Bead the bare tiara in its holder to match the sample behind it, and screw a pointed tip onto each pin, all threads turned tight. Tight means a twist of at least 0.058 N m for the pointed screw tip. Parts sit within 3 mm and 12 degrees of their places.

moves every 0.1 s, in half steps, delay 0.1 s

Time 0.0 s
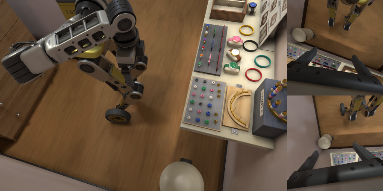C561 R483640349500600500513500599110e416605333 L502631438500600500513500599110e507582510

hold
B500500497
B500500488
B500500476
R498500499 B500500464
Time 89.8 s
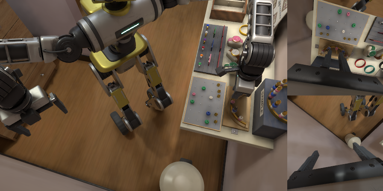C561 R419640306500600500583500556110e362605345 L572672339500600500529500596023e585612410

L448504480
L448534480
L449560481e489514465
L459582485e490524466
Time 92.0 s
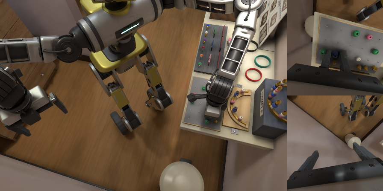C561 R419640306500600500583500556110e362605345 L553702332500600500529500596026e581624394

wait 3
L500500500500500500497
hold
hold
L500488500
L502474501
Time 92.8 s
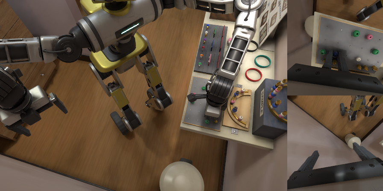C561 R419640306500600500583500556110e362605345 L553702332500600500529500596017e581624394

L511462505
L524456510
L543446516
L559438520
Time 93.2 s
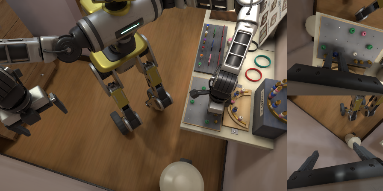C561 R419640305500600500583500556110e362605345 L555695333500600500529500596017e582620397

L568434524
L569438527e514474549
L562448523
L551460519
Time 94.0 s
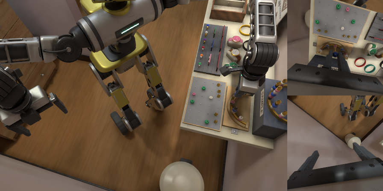C561 R419640306500600500583500556110e362605345 L577676341500600500529500596017e586614412

hold
hold
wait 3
L501512498
L503522499
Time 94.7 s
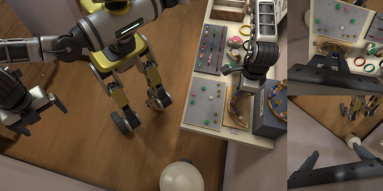C561 R419640306500600500583500556110e362605345 L577675341500600500529500596017e586614412

L502526501
L499524502
L500526500
L500532500
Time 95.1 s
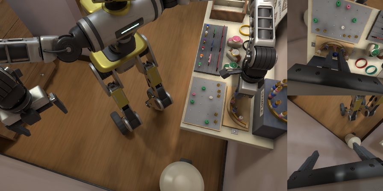C561 R419640306500600500583500556110e362605345 L577681341500600500529500596017e587616411

L500542500
L500548500
L500540500
L500524500498500499510
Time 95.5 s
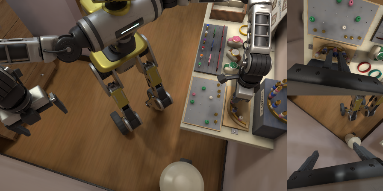C561 R419640306500600500583500556110e362605345 L577688341500600500529500596017e587619411

L500510500498500499508
L500502500500500500500
hold
hold
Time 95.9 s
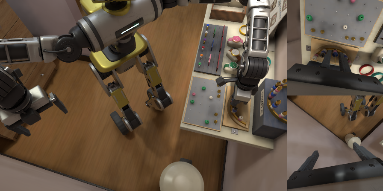C561 R419640306500600500583500556110e362605345 L577692341500600500529500596025e588621411

L500500500
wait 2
L500486500
L497472501e498482506
L490456504e497474507
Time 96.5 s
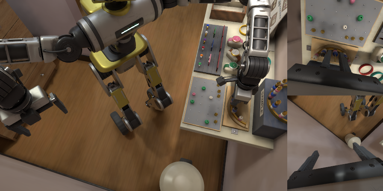C561 R419640305500600500583500556110e362605345 L577690341500600500529500596025e588621411

L478452510e497474512
L464466518
L453490524
L443524528
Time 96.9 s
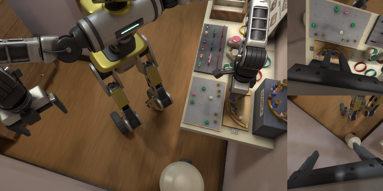C561 R419640306500600500583500556110e362605345 L571682344500600500529500596025e587616413

L438550530500500500497
L447564528
L464562518
L481548509
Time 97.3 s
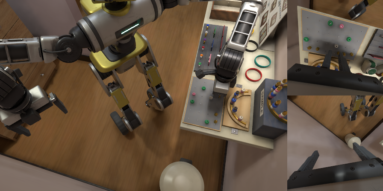C561 R419640306500600500583500556110e362605345 L560692350501600500529500596022e588618413

L492528503
L497512501
hold
hold
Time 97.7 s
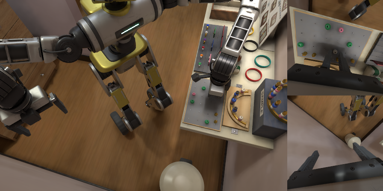C561 R419640306500600500583500556110e362605345 L558698350500600500529500596022e588621412

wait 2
L500510500
L500522500e500504496
L500524500e499504493
L501518498
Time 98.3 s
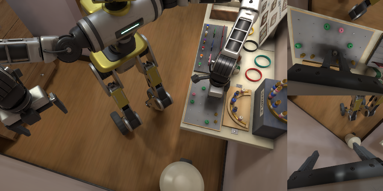C561 R419640306500600500583500556110e362605345 L558701350500600500529500596022e588622412

L500512500
hold
L500500500
L500500500499500502490
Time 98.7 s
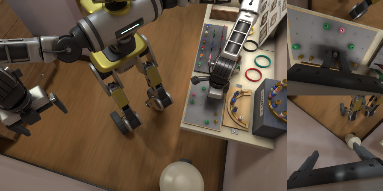C561 R419640306500600500583500556110e362605345 L558703350500600500529500596022e588622411

hold
L500500500
hold
L500500500500500500497
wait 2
L500484500
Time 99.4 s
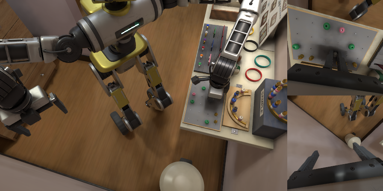C561 R419640306500600500583500556110e362605345 L558703350500600500529501596014e588623411

L503466499
L516444492
L533430483
L552422474
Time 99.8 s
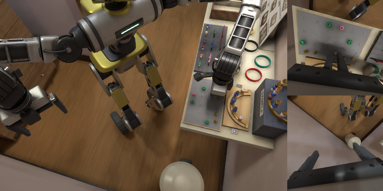C561 R419640306500600500583500556110e362605345 L561694349500600499529501596014e588620413

L563424468
L562434470
L554450475e492480488
L538468481
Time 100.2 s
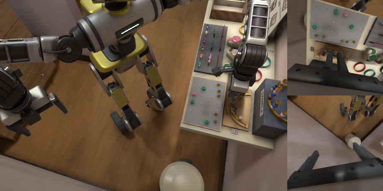C561 R419640306500600500583500556110e362605345 L573679343499600500529501596014e587616414

L520484489
L509496495
L503498499501500498500
hold
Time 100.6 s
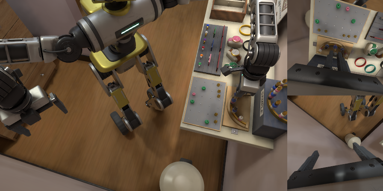C561 R419640306500600500583500556110e362605345 L577676341499600500529500596014e586614412

L500500500
hold
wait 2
L500508500
L500518500
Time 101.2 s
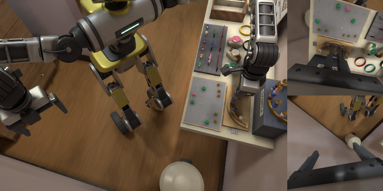C561 R419640306500600500583500556110e362605345 L577676341500600500529500596014e586614412

L500522500
L500522500
L500520500
L499522502
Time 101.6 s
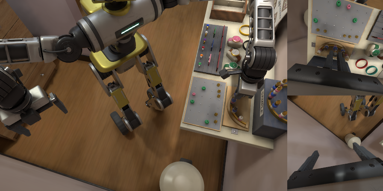C561 R419640306500600500583500556110e362605345 L577680341500600500529500596014e587615412

L500528500
L500534500
L500528500
L500516500500500500509
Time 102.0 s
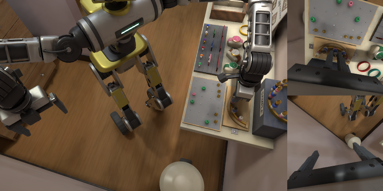C561 R419640306500600500583500556110e362605345 L577687341500600500529500596014e587618411

L500508500
hold
L500500500
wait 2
L500486500
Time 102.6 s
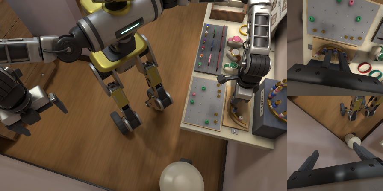C561 R419640306500600500583500556110e362605345 L577688341500600500529500596023e587619411

L497470501
L482456506
L466452514
L445462523
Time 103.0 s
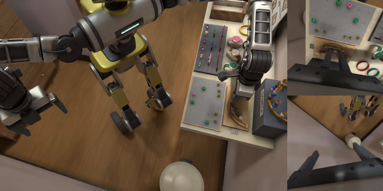C561 R419640305500600500583500556110e362605345 L576683341500600500529500596023e587617412

L424482531e497478512
L409506536e496482505
L404526538
L409548536
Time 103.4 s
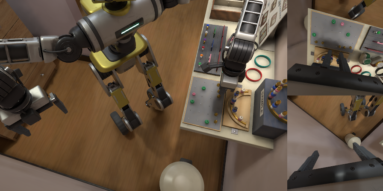C561 R419640306500600500583500556110e362605345 L561678347501600500529500596023e587612414

L419562533
L439568527
L458564517
L479550509
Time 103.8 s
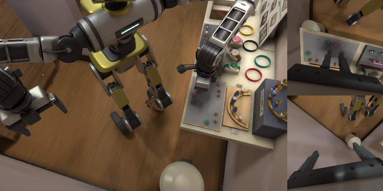C561 R419640306500600500583500556110e362605345 L544690354501600500529500596023e586615409

L492530503
L498514499
hold
hold
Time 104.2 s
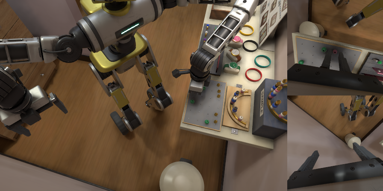C561 R419640306500600500583500556110e362605345 L541698356500600500529500596023e586619407

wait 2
L502510501
L502520501e500504496
L502524501e500504496
L500520500
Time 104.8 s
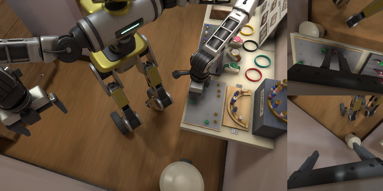C561 R419640306500600500583500556110e362605345 L541700356500600500529500596023e586619406

L500512500
hold
hold
L498500499499500502489
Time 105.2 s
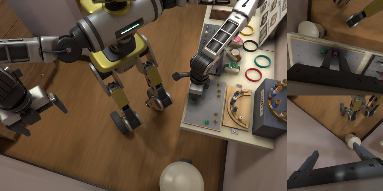C561 R419640306500600500583500556110e362605345 L541702356500600500529500596023e586620405

hold
L500500500500500500500
hold
hold
L500500500500500500497
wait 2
L500488500
